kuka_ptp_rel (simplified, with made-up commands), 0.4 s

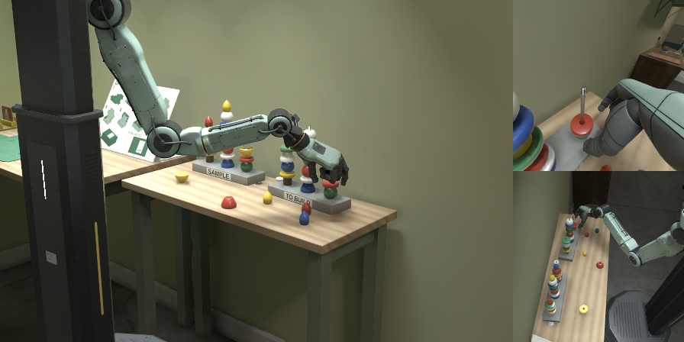R joints 55 16 89 9 -61 26, 513 -482 106, 43 12 -90, 29 -96 0, 46, tips 19 10 149, 19 100 150, 8 52 83, -13 50 73. Torso joints 677. Camera -1237 -1545 738, 76 59 -28, 61 -79 0

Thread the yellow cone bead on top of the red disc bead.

PTP_REL {A1 -2.57, A2 -5.77, A3 15.31, A4 -3.56, A5 -9.50, A6 4.67}
GRIP(47.6)
SET_middle({middle_x -1.0, middle_y 1.0, middle_z 3.1})
SET_ring({ring_x 0.0, ring_y -1.1, ring_z 4.5})
